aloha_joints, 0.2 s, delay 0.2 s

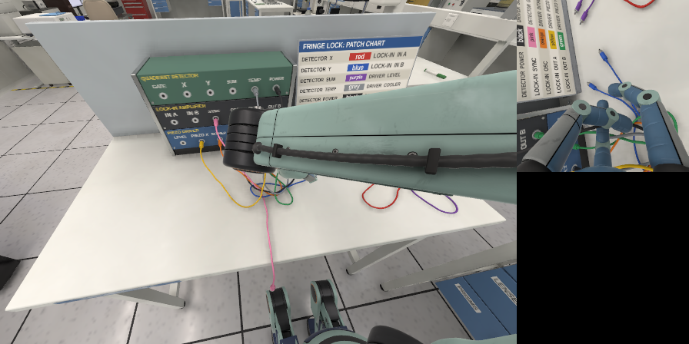R joints -38 -14 120 -59 78 -65, 385 24 959, 42 -61 -67, -38 55 -75, 27, tips 0 29 108, 14 9 146, -16 9 146. Torso joints 36. Base. Head -9 49. Camera 96 198 1276, 65 -10 -75, -15 -99 0
[-0.668, -0.248, 2.095, -1.027, 1.355, -1.142, 0.19, 0.000, 0.029, 0.108, 0.014, 0.009, 0.146, -0.016, 0.009, 0.146, 0.036, 0.000, 0.000, 0.000, -0.150, 0.851]

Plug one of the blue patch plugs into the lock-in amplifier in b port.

[-0.531, -0.151, 2.129, -1.074, 1.256, -1.021, 0.19, 0.000, 0.029, 0.109, 0.015, 0.009, 0.147, -0.015, 0.008, 0.146, 0.036, 0.000, 0.000, 0.000, -0.153, 0.851]
